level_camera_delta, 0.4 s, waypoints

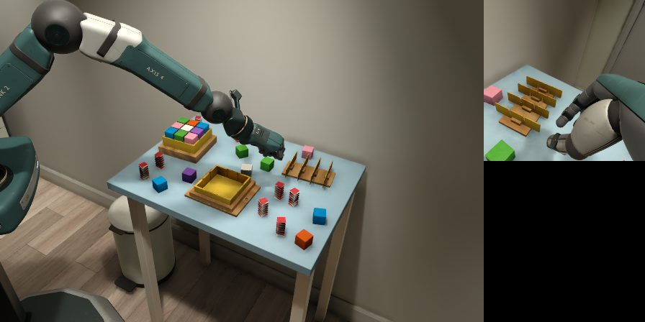R 90 632 903, 15 87 46, 93 3 -36, 5, tips 15 32 125, 16 61 125, 6 43 75. Base. Camera 743, 1 59 81, 100 -2 0

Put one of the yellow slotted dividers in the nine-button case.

R605509557512506498501t500500500i501500500m500500500
